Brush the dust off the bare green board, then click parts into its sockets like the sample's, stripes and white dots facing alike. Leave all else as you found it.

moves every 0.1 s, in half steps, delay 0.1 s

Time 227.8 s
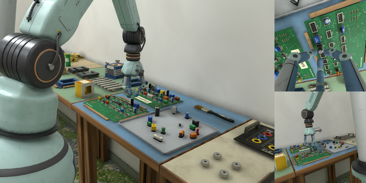C518 R498586506500600500401500517016t500484647i514508647m486508647e473462450

R500500500500530500500t500505500i496498500m505497500
R500500500500524500500t500505500i496498500m505497500
R500504500500514500500t500505500i496497500m505497499
R500510500t500505500i496497500m505497499
R500512500t500505500i495497500
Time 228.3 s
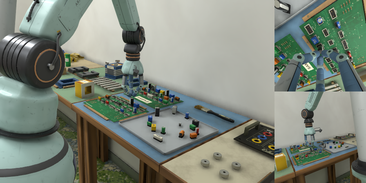C518 R498587506500600500407500537002t500492647i509505647m493504647e473462451

R500512500i495497500m503498500
R500514500t500504498i496498498m505497498
R500518500t500505497i494497496m506496496
R502526500
R502534498t500507496i491496495m509495495
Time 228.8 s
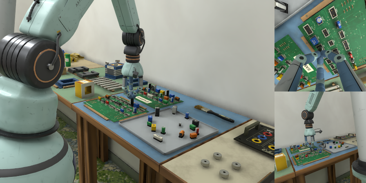C518 R498588506500600501407500537000t500493647i508504647m494504647e474463451

R500536500
R500538500
R500540500
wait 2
R500526500t500506498i492496497m507495497
R502512498t500501499i497498499m502498499
